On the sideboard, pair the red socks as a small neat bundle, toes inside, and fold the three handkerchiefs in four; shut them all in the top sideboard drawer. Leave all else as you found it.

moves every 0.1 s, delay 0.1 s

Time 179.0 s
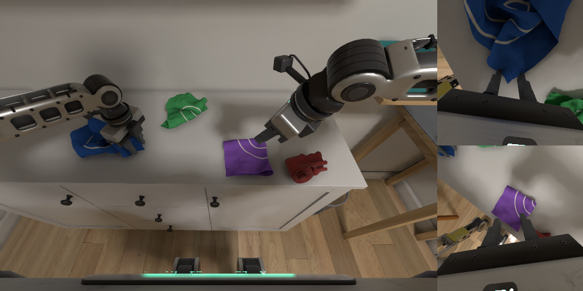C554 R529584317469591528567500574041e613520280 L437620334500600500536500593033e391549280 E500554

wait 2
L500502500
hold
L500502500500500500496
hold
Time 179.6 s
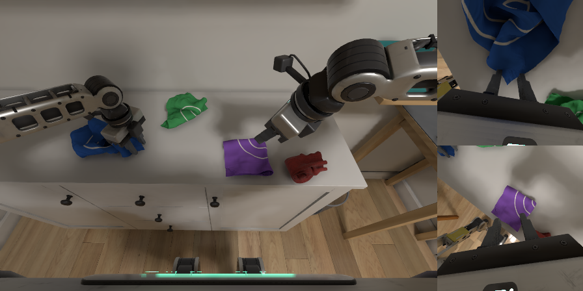C554 R529584317469591528567500574041e613520280 L437621334500600500536500593033e391549280 E500554

hold
hold
L500502499500500500495
hold
hold
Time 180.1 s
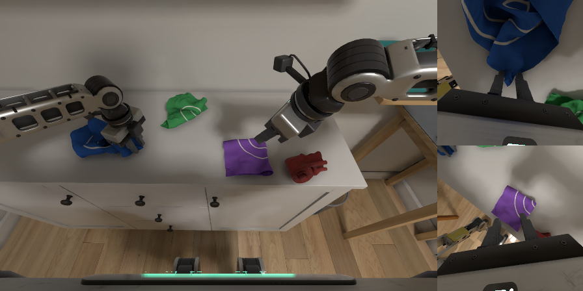C554 R529584317469591528567500574041e613520280 L437621334500600500536500593024e391549280 E500554

L500502499500500500495
hold
hold
L500502500499500500495
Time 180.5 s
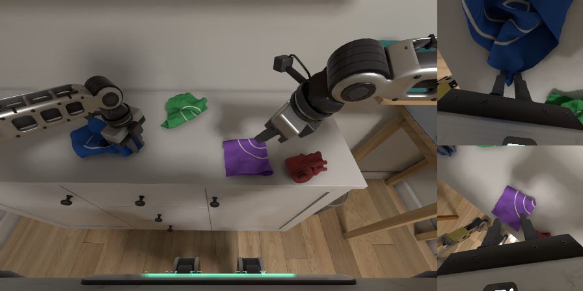C554 R529584317469591528567500574041e613520280 L437621334500600501536499593019e391549280 E500554

hold
hold
hold
L500502499500500500495
